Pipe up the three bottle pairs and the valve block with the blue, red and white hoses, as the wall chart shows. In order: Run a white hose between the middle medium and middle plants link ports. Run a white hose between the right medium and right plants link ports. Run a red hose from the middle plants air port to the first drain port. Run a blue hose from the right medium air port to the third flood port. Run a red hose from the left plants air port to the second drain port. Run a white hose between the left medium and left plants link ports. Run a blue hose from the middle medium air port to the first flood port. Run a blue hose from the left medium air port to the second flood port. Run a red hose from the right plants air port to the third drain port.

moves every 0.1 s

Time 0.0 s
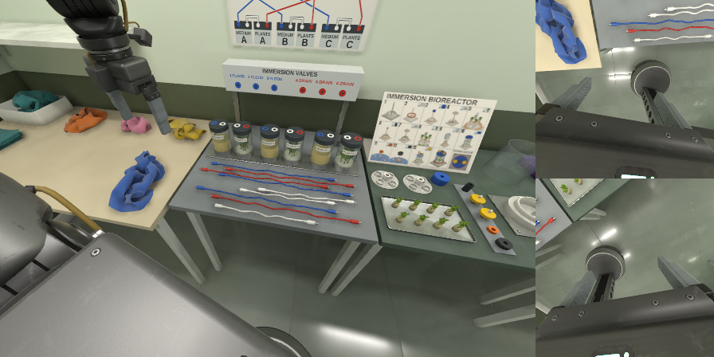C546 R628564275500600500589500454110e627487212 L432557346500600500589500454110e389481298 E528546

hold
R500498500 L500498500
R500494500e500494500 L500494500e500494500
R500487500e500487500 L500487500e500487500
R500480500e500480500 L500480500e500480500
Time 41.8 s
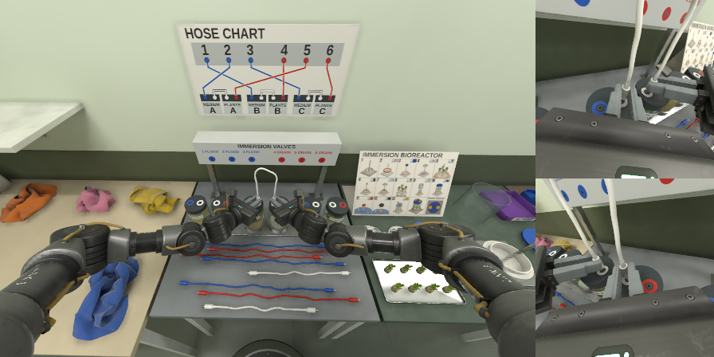C545 R503650373449534579584501554012e600608304 L488649373552533578583500444012e393607301 E500545

R501508500e498503499 L500509500499500501500
R500509500499500499500 L501510500
R499509500
L501509500
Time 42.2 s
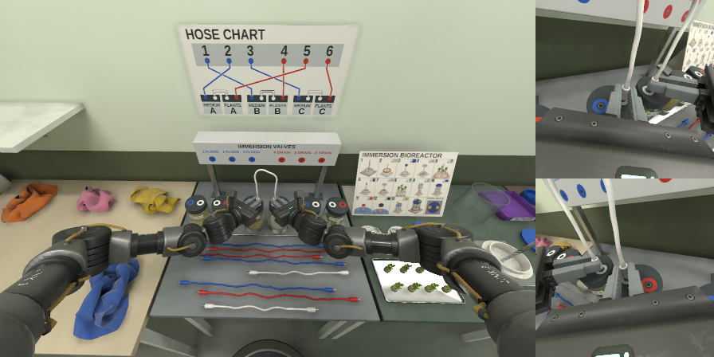C545 R503650374450533580585500553012e599609305 L488651374552533579583500445012e393608302 E500545

hold
hold
hold
R500511500497499499500 L501512500497500502500
R500516500496499498500 L501517500496500502500
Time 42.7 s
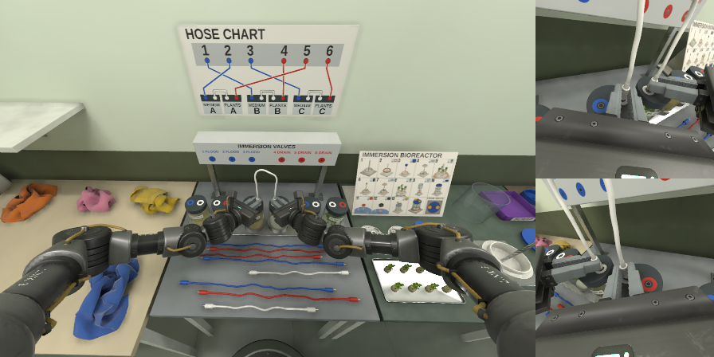C545 R503651374450534580585500553012e599609305 L488651374552533579583501445012e393608302 E500545

R500523500 L501523500495501503500e505501503
R500528500495500497500 L501528500494501503500e506501503
R499528500494500496500 L501528500
hold
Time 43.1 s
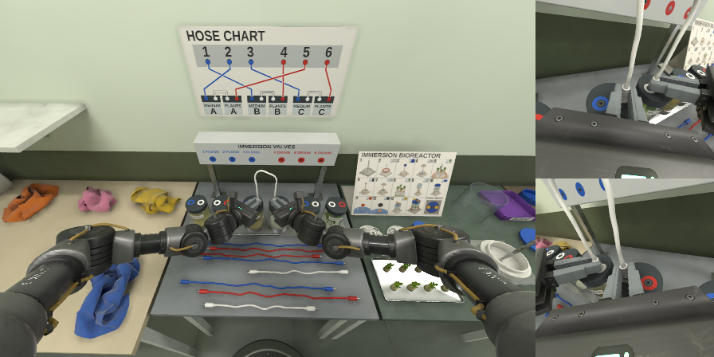C544 R503652376450533580585500553012e598610306 L488653376551533579584500445012e394609304 E500545

R499524500 L501524500
R500522500494498497500 L501523500
R500516500496498498500 L501517500496501503500
R500508500497499499500 L501509500497501502500
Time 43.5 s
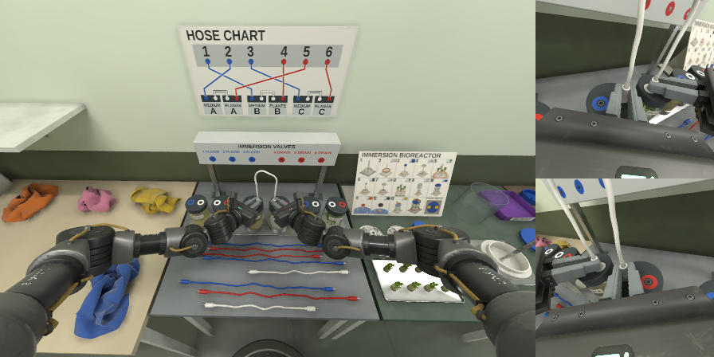C545 R503652375450533580585500553012e598610305 L488652375552533579584500445012e394609303 E500545

R500502500498499499500 L501503500499501501500
R500496500500499500500 L501497500500501500500
R500495500 L501496500
hold
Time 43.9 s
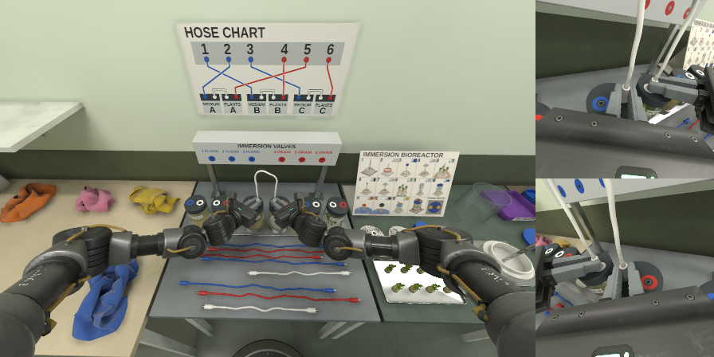C545 R503652373450534579584500554012e599610302 L488652373552534579583500445012e393608300 E500545

hold
R500495500501500501510 L501496500501500500510
R500495500501500501509 L501496500501500499509
hold
hold
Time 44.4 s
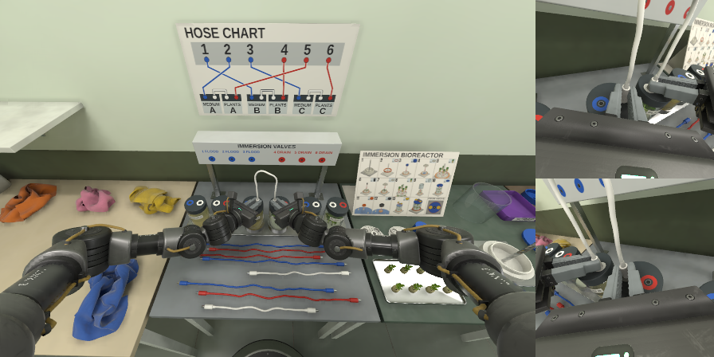C545 R503652373449535579584501554012e599609302 L488652373552534578583500445012e393608300 E500545

hold
hold
R501502497 L499501497
R506498490500500499500e509497498 L493498490500501501500
